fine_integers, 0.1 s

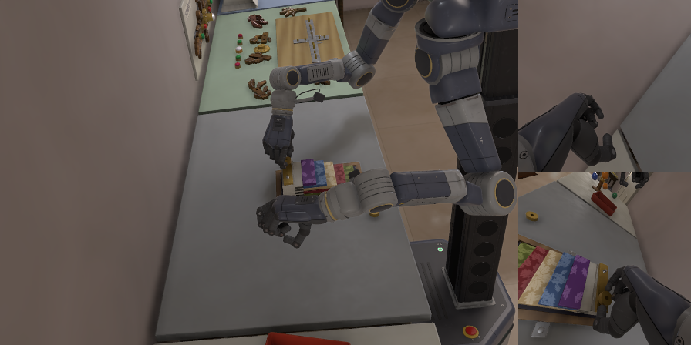R 441 3 61, 0 -1 -100, 30 95 -1, 16, tips 18 25 107, 18 69 108, 6 44 74, -10 41 63, -22 39 57. L 468 437 192, 53 10 -84, -82 29 -49, 18, tips 17 -24 107, 17 -70 108, 6 -44 74, -10 -40 66, -21 -39 60. Base. Camera 390 1211 944, 9 -80 -60, -99 -1 -14
44134,307,6105,4807,30990,-121,1641,1754,2498,10660,1756,6912,10832,595,4366,7361,-997,4056,6344,-2155,3911,5744,46828,43726,19217,-15824,20734,-3510,1813,1685,-2361,10664,1711,-6984,10781,627,-4364,7436,-980,-4028,6614,-2144,-3875,5989,0,0,0

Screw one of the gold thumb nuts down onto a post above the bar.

44103,312,6143,-2704,31324,-74,1629,1760,2454,10615,1758,6918,10828,571,4365,7391,-995,4053,6476,-2128,3920,5783,46809,43743,19220,-15828,20734,-3515,1850,1685,-2366,10677,1692,-6945,10699,628,-4380,7379,-988,-4017,6574,-2097,-3881,5947,-8,1,-1
